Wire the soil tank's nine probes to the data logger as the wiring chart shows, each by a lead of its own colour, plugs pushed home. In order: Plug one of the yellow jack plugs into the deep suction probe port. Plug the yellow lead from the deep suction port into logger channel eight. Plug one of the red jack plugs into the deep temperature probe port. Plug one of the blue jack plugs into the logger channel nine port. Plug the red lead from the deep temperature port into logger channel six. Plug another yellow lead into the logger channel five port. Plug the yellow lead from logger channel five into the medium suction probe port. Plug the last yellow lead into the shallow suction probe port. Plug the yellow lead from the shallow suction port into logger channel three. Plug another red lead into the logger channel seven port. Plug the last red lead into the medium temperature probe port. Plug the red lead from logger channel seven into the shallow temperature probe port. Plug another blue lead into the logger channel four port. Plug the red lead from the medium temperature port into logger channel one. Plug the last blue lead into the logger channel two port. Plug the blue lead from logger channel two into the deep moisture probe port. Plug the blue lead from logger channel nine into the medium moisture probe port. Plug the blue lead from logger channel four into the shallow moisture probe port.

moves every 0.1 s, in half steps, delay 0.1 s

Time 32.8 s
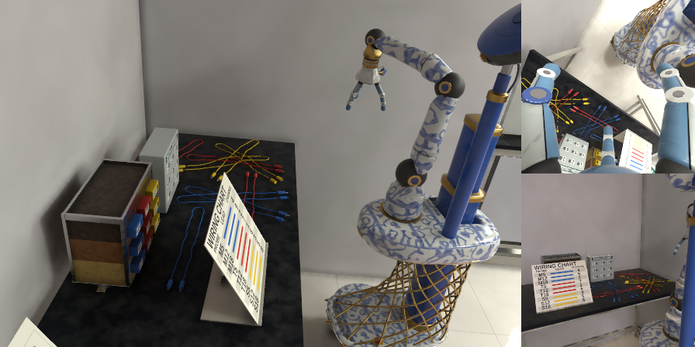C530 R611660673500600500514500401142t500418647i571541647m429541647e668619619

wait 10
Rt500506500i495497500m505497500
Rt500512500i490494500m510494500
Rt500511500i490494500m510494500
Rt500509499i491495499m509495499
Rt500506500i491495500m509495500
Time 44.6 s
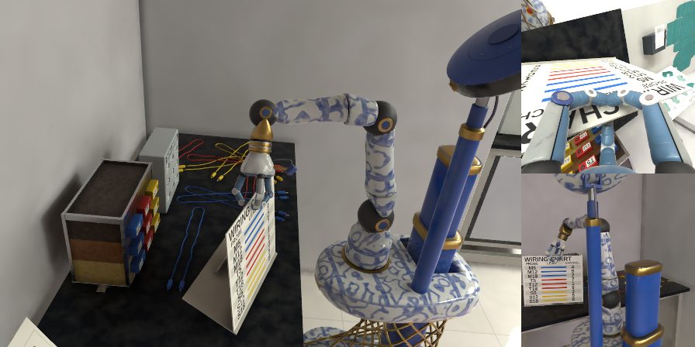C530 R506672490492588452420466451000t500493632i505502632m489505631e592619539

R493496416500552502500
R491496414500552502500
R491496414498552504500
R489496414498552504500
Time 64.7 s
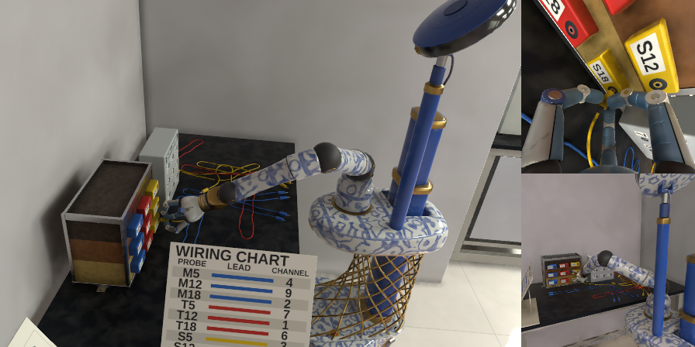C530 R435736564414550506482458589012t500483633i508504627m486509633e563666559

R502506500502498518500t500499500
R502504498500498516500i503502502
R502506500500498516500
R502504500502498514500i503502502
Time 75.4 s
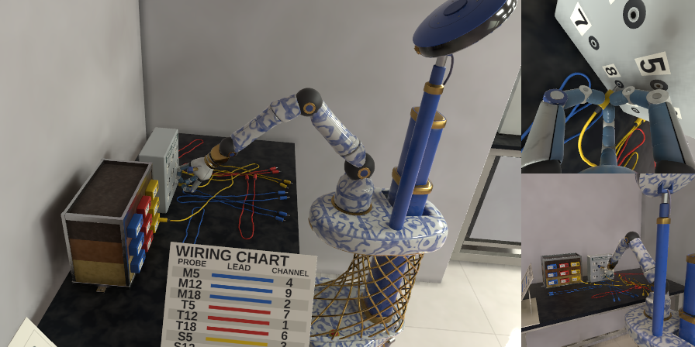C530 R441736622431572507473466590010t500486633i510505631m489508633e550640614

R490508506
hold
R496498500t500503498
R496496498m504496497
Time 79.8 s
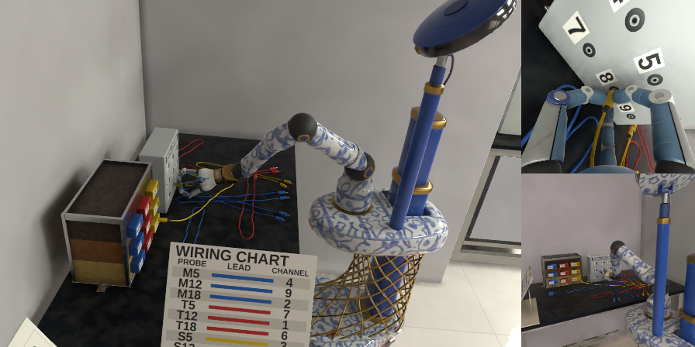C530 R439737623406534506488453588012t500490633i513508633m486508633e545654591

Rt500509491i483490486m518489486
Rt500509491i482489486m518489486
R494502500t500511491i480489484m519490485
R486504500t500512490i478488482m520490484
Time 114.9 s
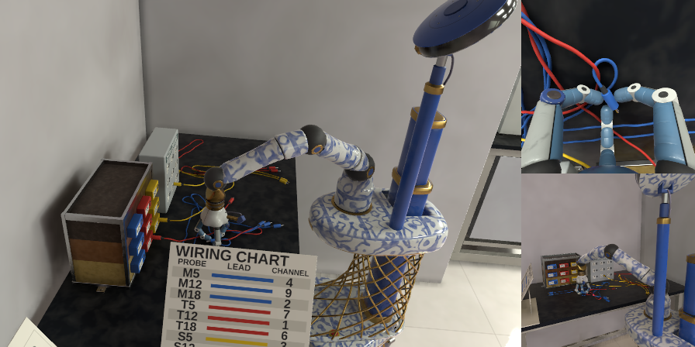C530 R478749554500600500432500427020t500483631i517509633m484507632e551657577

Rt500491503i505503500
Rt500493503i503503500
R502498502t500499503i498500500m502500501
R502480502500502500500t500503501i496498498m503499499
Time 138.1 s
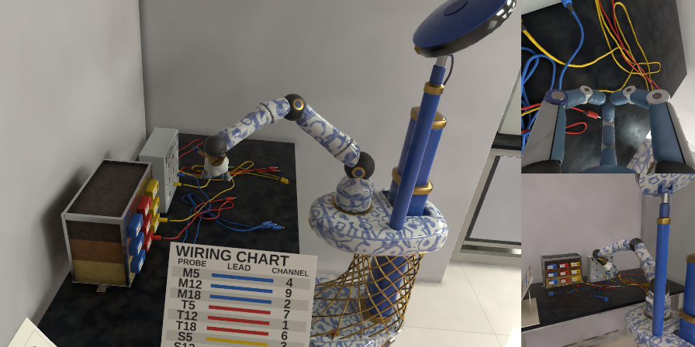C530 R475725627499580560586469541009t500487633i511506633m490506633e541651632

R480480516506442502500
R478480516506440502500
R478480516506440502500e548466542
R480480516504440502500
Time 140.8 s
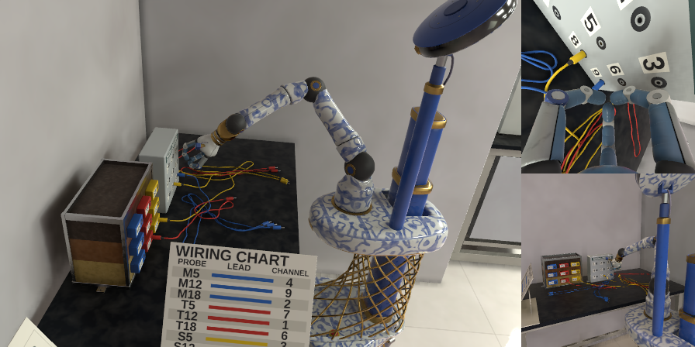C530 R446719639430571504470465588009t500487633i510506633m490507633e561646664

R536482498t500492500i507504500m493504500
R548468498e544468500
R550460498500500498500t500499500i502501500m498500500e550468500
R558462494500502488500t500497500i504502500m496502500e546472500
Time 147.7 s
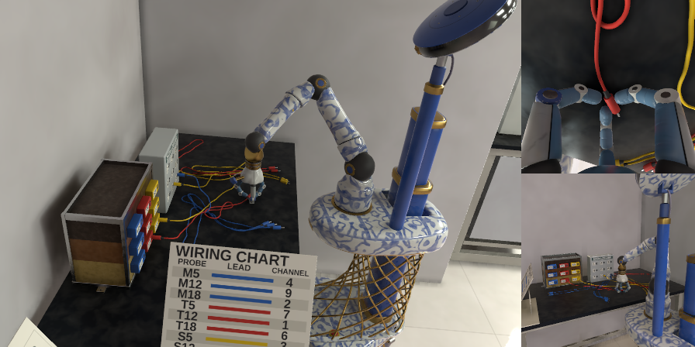C530 R509748623500600499486501599025t500479630i518511631m482508630e564644665

R500500500t500499503i501500502m500502502
R500484500502502500500t500503501i498498500m502500500
R500466498502506502500t500507498i493495496m507496496
R502464494504522508500t500510496i489494494m510494494
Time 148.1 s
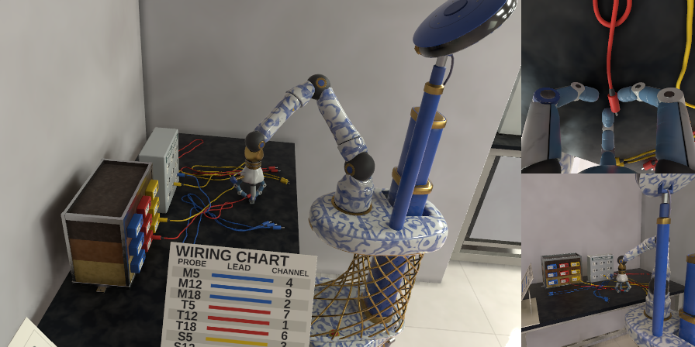C530 R509747623500600500486500599029t500477632i520512632m481511632e565643664

R506478492506536512500i491495495
R508488490506546514500t500496503i504502504m496503504
R508492490508550514500
R508492488510552514500t500494503
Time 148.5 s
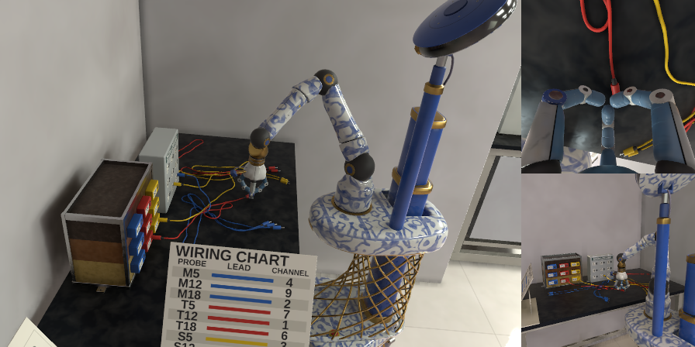C530 R509741622494600505510496599011t500485630i511506628m489506628e570636657

R506492490510542512500
R504496496506520506500
hold
hold
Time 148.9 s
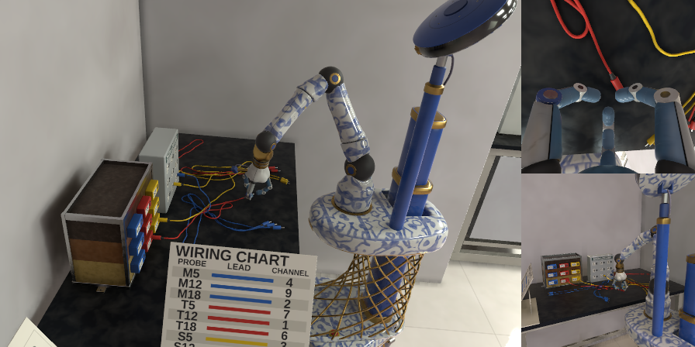C530 R511740620489598514538491592025t500479633i518510633m483510632e572630647

R504496494508526506500
R506492488514552512500
R508490484516560512500
R506492488516556508500
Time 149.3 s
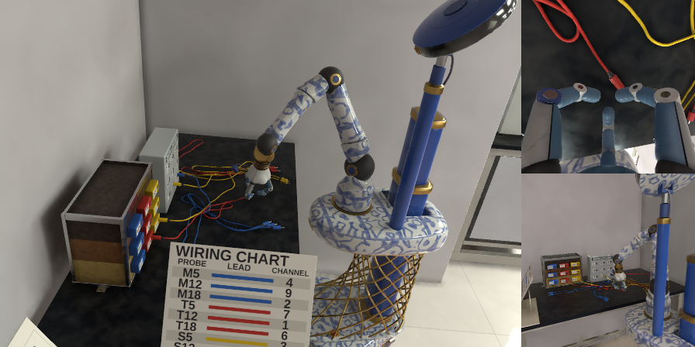C530 R511740619489597522555488583025t500479633i518510633m483511632e571629642

R504492488518552506500
R506494488518552504500
R506494488518552502500
R504494490516552500500
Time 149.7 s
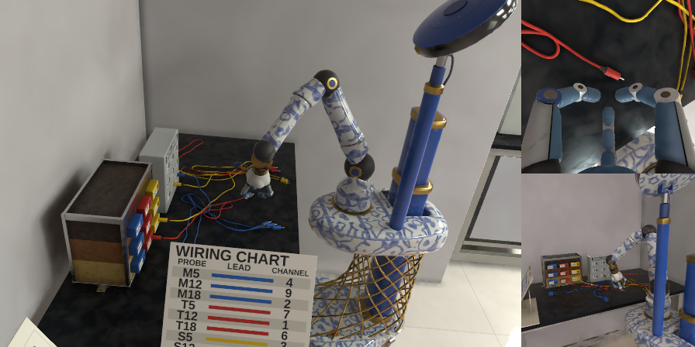C530 R513738617497593537583481552025t500479633i518510633m483511632e565630634

R502496490516546500500
R504498492514540498500
R504498494510532498500
R502498496508522498500
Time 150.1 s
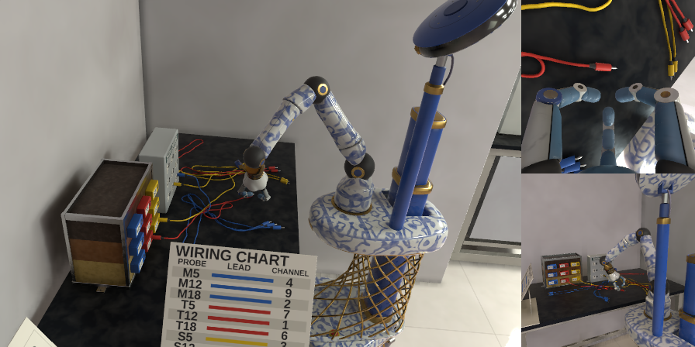C530 R514737615515587547596476515025t500479633i518510633m483511632e556636629

R502498498504512498500
hold
hold
hold
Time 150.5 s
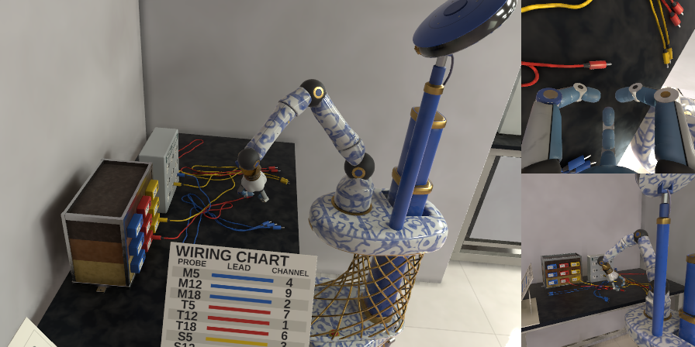C530 R515737615519586548596474507025t500479633i518510633m483511632e554637628

R494504506500510500500
R488508514500520500500
R486512520500526500500
R486512522500530500500
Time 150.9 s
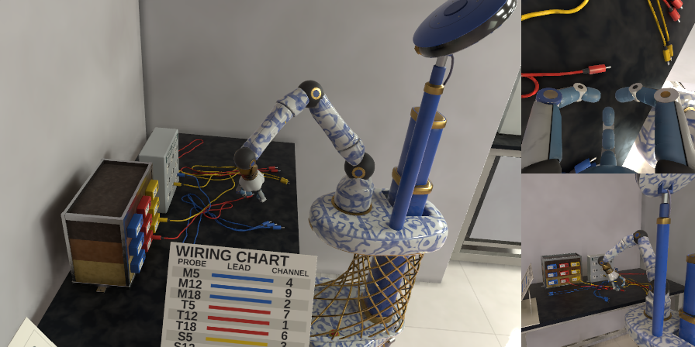C530 R513738617525586545596474495025t500479633i518510633m483511632e552639629

R484512524500532500500
R484514524500532500500
R484514524500530502500
R486514522500530502500
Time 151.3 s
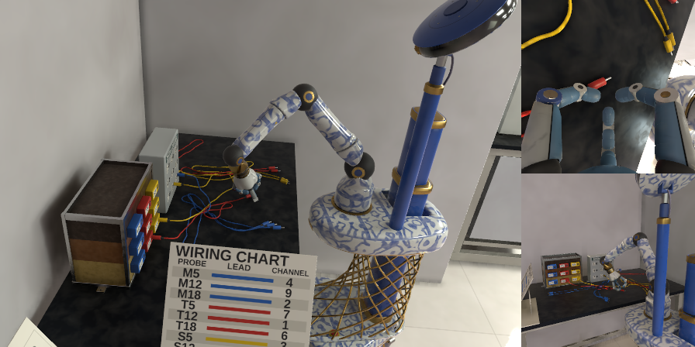C530 R510741622535586538593474473025t500479633i518510633m483511632e548643632

R488518520500528500500
R488522516500522500500
R492526510500512500500
R498526504t500504500i497499500m502498500
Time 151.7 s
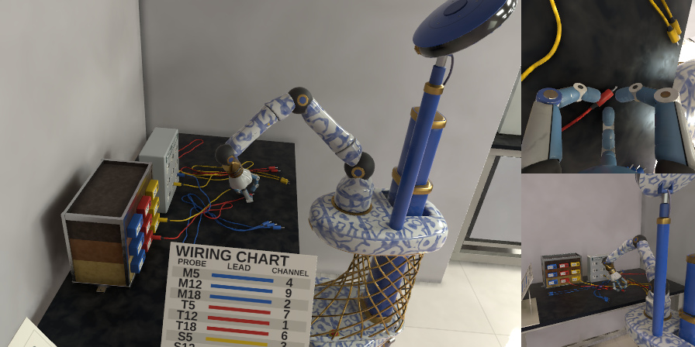C530 R508746625541585532587474458025t500479633i518510633m483511632e544648634

R500518500t500506500i495498500m504497500
hold
R502514504500500500500t500503501i495497500m501496501
Rt500503501i499500500m501496501
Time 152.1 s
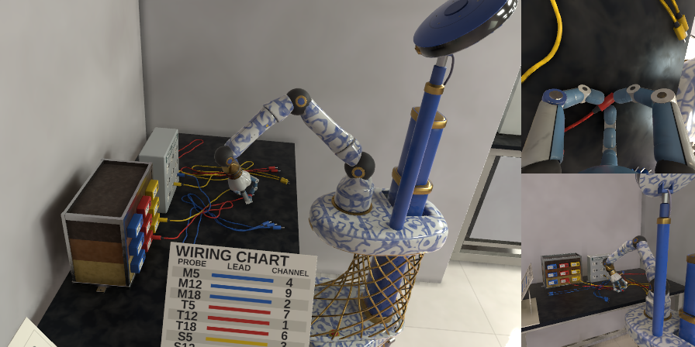C530 R507747625541586531587474458016t500485632i515509633m488511632e544648634

Rt500499500i497498499m499497500
R502514502t500500499i495497497m501496498
hold
hold
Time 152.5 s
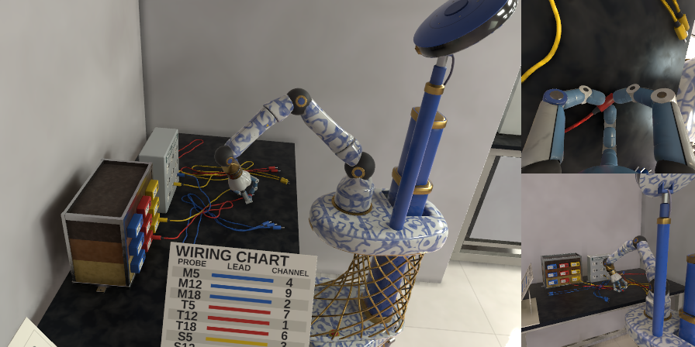C530 R508747625541586531587474458014t500486631i515508632m489510631e544648635

R502510502
R502506502i496499499m500497500
Ri499500500m500499500
Ri501500500m500501500
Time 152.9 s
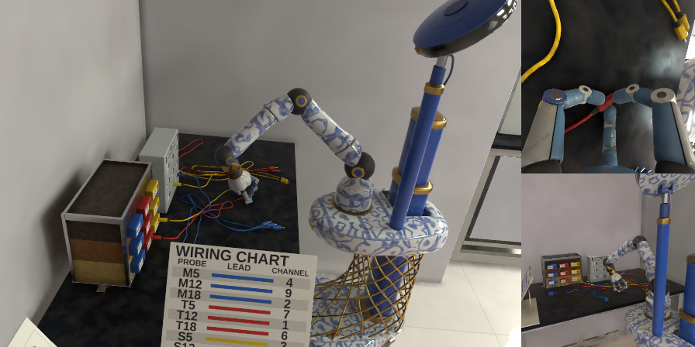C530 R508747625541586531587474458014t500486631i514507632m489510631e544648635

Rt500499500i502501500m499501500
Rt500497500i502501500m497501500
Rt500496500i503502500m496501500
R502504500t500495501i502501500
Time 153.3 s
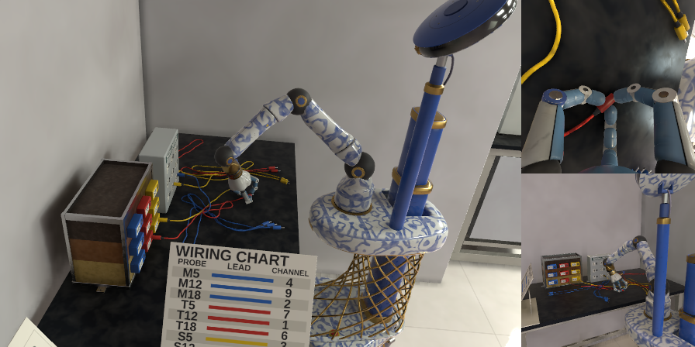C530 R508747625541586531587474458016t500486630i516508632m489511629e544648635

Ri501500500m495502502
Rt500496502
R496504496502506500500t500496502m495502502
R492504492500510500500t500496502m495501503
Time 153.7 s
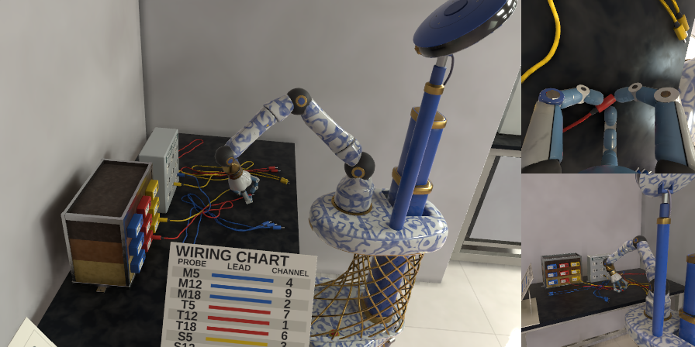C530 R508747625541586531587475457020t500484630i518509632m487512629e544648635

R494506494500508498500i499500500
R498508498t500500503i498500501m495497504
Rt500503503i496499501m499495503
R500510500t500503502i496499501m500495502
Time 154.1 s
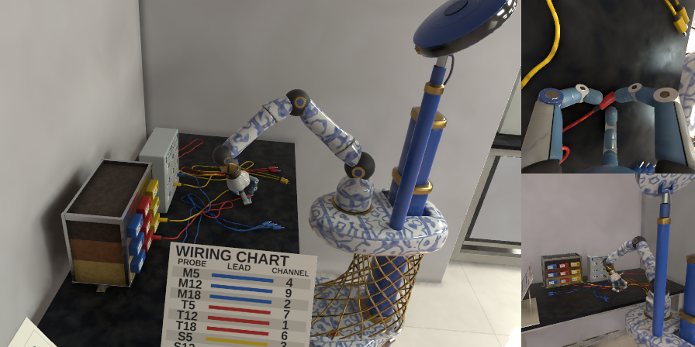C530 R507747624542586529584475453021t500483631i517509632m486513631e543649634

R500512500t500503501i495498500m501494501
R500514502t500502501i499500500m501494501
Rt500499500i497499498m499496499
Rt500501499i494497497m501494498
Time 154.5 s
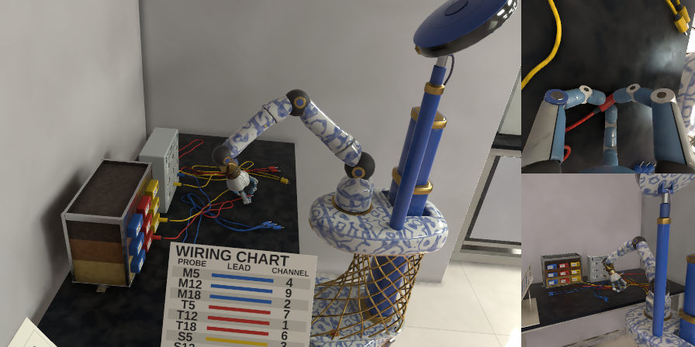C530 R506747624542586529584474453015t500487632i515508633m489511632e543649634

Ri494497497m500495498
hold
hold
Ri497499499m500497500
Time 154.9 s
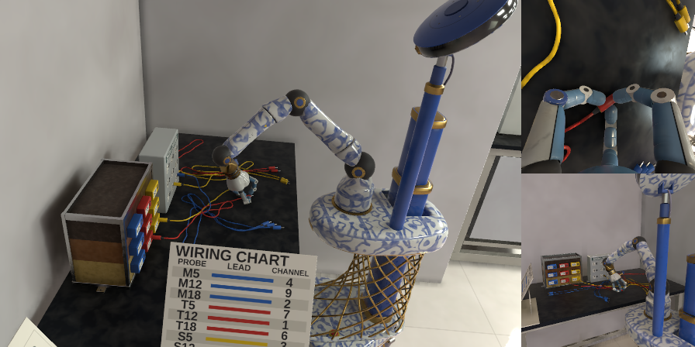C530 R507747624542586529584474453014t500487631i515508632m489511631e543649634

Rt500499500i499500500m500500501
Ri501500500m499501500
Rt500498500i502501500m498501500
Rt500496501i502501500m497501500
Rt500495501i503502500m495501501
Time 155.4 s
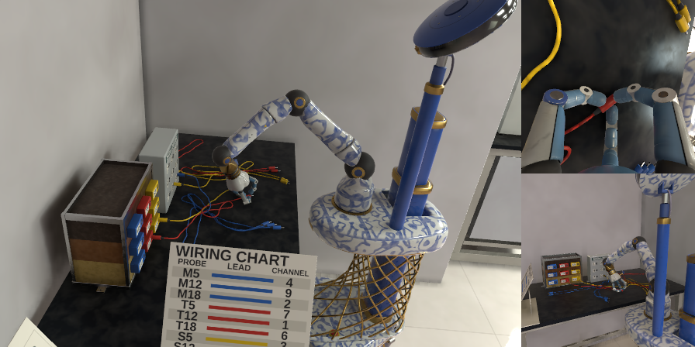C530 R506747624542586529584474453015t500488629i516508632m490512630e543650634

Rt500494502
R502510500t500493503i501501500m494502502
Rt500492504m493502503
Rt500492504i499500500m492502503
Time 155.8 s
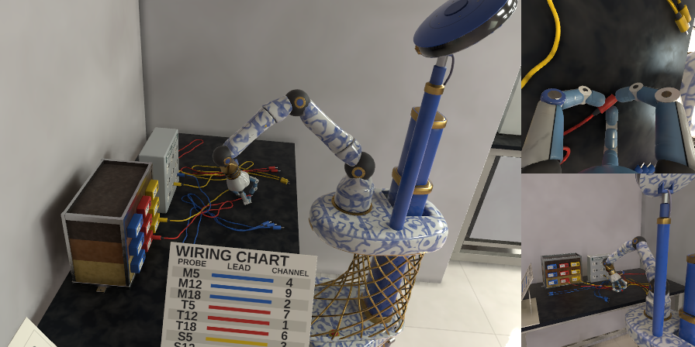C530 R507747624542586529584475453018t500486629i518510632m489513629e543649634

R498500498t500492504m492502504
R492482492500500498500t500492504m492501504
R492466474500506498500t500495503
R496456452500512500500t500500501m500498500
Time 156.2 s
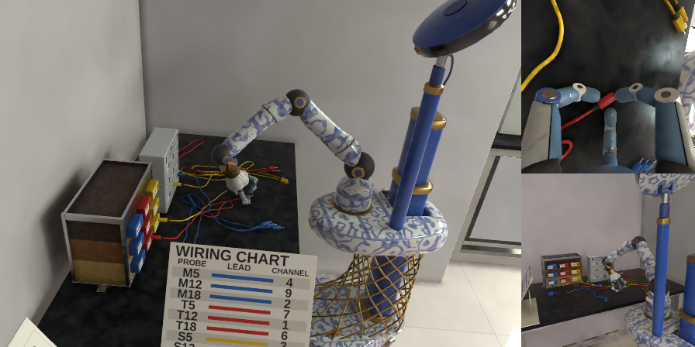C530 R506744622543586528583474451028t500477633i518510632m481514633e543649633

R498460444500514500500t500502500m502497500
R500472452500512498500t500502499
R502482468500510498500m500498500
hold
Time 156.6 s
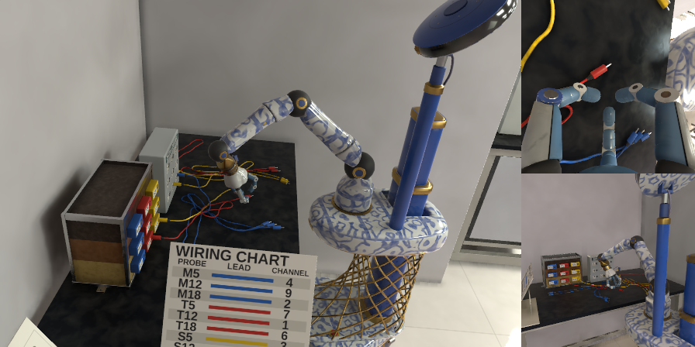C530 R505737612545586525579474444025t500479632i518510632m483511633e543648629

hold
hold
hold
R500500500
R500506512
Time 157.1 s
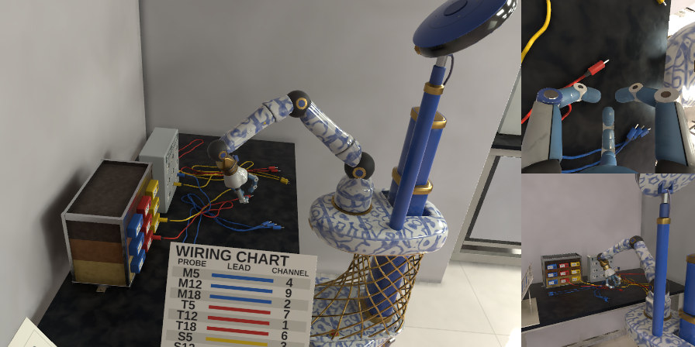C530 R505737612546586524578474444025t500480632i518510632m482511633e543648629

R500518532500504500500
R500530546500506500500
R500536550500506502500
R500538540500504502500
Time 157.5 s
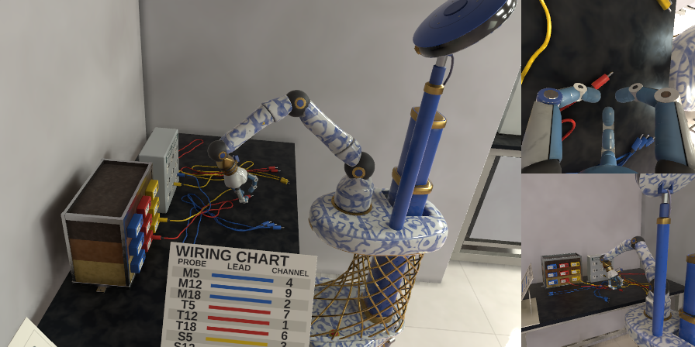C530 R505741618546586523577474441025t500480632i518510632m482511633e543649632

R500536522
R500526506t500504501i496498501m504497500e490516510
R500514500
Rt500503501i496498500m502496501
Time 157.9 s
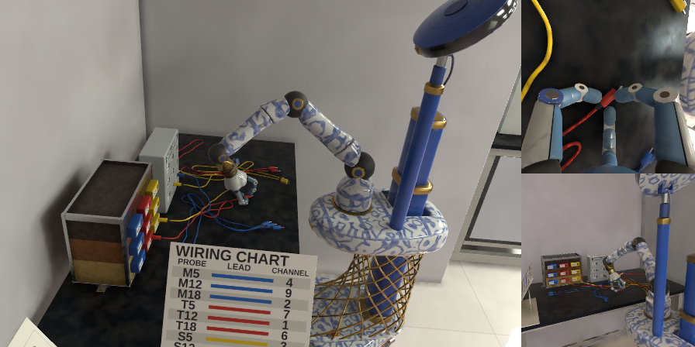C530 R505747622546586522576474440020t500482632i517509633m486511632e541651635

R500514500t500498501i495498500m502496501
R502516500m502496500
hold
Rt500498501
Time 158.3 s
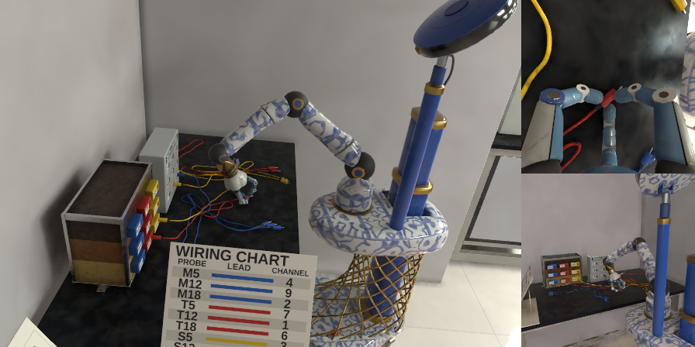C530 R506747622546586522576475440016t500483631i516509632m490508632e541651635

hold
hold
R500510502t500501500i498499499m500498499
R500504502t500502499i495498498m503496498
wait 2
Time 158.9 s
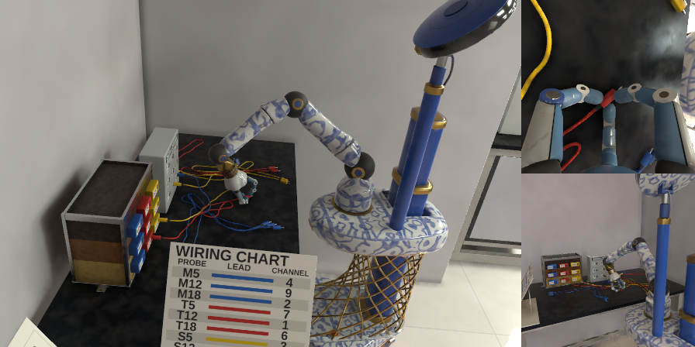C530 R506747622546586522576474440015t500483631i515508631m491507631e542651635

Ri497499499m502497498
Ri498499500
Rt500502499
Ri499500501
